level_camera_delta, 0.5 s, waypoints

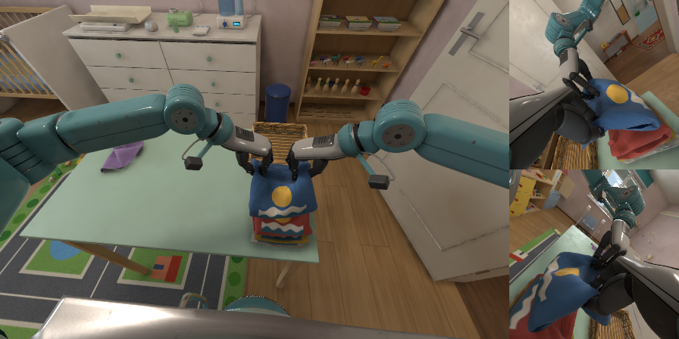R 104 384 282, -14 99 6, -93 -15 33, 2, tips 16 32 125, 23 49 125, 2 49 126. L 8 384 294, 12 99 1, -98 12 -14, 1, tips 14 -36 125, 18 -53 126, 5 -52 126. Base. Camera 1380, 0 79 61, 100 0 0

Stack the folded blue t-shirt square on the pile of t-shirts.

R518548474500514501498t501524491i496485493m503491495 L518548485500514500499t504476490i501516493m500510495 B500500500
